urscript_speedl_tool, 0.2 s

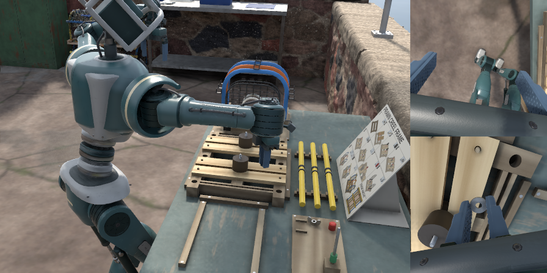R 219 713 1297, 0 100 -1, 31 -1 -95, 21. L -210 468 1788, 0 100 -1, 80 0 -61, 110. Base. Camera 826, 1 43 90, 100 -2 0

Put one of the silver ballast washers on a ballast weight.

speedl(in_tool([0.040, -0.229, -0.024, 0.00, 0.00, 0.00]), a=5) # right
rq_move(255) # right
speedl(in_tool([0.000, 0.000, 0.000, 0.00, 0.00, 0.00]), a=5) # left
rq_move(0) # left
set_base([0.000, 0.000, 0.00])
